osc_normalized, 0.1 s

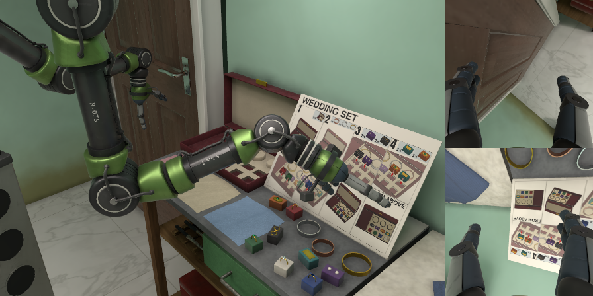R 365 -653 983, 49 -48 -72, 46 85 -26, 126, tips 0 -75 146, 12 74 147, -12 74 147. L 727 220 874, 48 0 -88, -88 0 -48, 126, tips 0 75 145, 12 -74 147, -12 -74 147. Camera -424 -798 1514, 75 46 -47, 51 -86 -4

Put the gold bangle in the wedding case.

[-0.075, 0.004, 0.023, 0.036, 0.136, -0.028, -1.00, 0.000, 0.000, 0.000, 0.000, 0.000, 0.000, 0.000, 0.000, 0.000, 0.000, 0.000, 0.000, 0.000, 0.000, 0.000, -1.00, 0.000, 0.000, 0.000, 0.000, 0.000, 0.000, 0.000, 0.000, 0.000]
